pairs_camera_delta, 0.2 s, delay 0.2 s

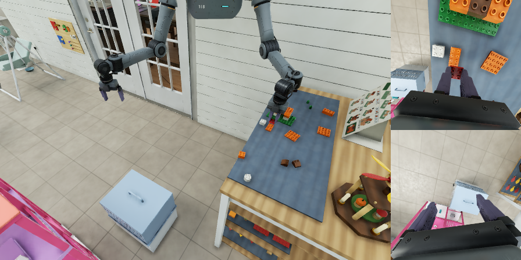R -503 -196 1210, 3 72 70, 100 3 -6, 94. L 445 -62 1116, 3 72 69, 81 39 -44, 25. Base. Camera 1698, -2 -72 -70

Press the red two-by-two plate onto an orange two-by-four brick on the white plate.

R: position x=+0 y=+0 z=+0 | L: position x=+73 y=-53 z=+24 rotation rx=+0.6 ry=+0.8 rz=+1.1 grip=-24 | base forward=+0 left=+0 turn_left=+0.0
